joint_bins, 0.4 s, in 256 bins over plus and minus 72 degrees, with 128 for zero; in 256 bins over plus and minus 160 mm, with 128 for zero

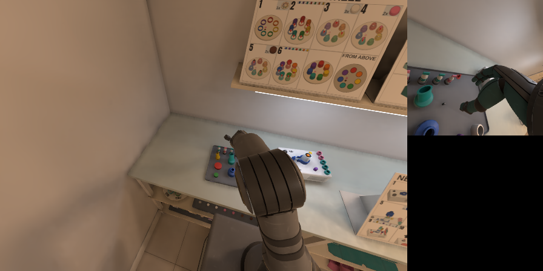R joints -64 27 -43 117 -32 30 93, 475 98 126, 1 0 -100, 77 -64 1, 53, tips 12 6 105, 20 72 106, 6 72 105. Torso joints 585. Base. Head 17 49. Camera 14 182 735, 63 19 -75, 29 -96 0

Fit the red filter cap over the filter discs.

117 143 137 115 136 139 143 168 128 128 128 128 128 128 128 128 128 128 128 128 128 128 128
